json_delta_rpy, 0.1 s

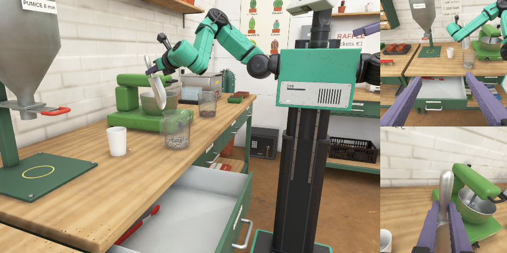R 245 -588 1169, -47 -82 -31, -88 44 16, 16. L 383 80 1290, 7 -93 -35, -100 -8 3, 80. Camera 1154 -49 1246, -89 -37 -28, -38 92 0

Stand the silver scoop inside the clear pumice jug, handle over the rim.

{"right": {"position": {"x": -12.2, "y": 9.5, "z": -3.5}, "rotation": {"roll": 1.3, "pitch": 0.8, "yaw": -2.2}, "grip": 0.00}, "left": {"position": {"x": -0.4, "y": -0.2, "z": 0.1}}}
